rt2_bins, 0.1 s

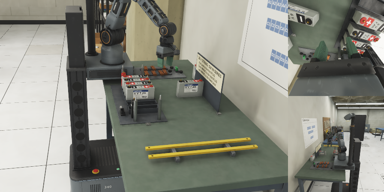R 312 -322 205, -1 0 -100, -89 -46 1, 54. Base. Camera -141 -1825 739, 20 88 -42, 98 -21 4

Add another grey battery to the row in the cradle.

0 143 139 132 128 128 120 109 128 128 128
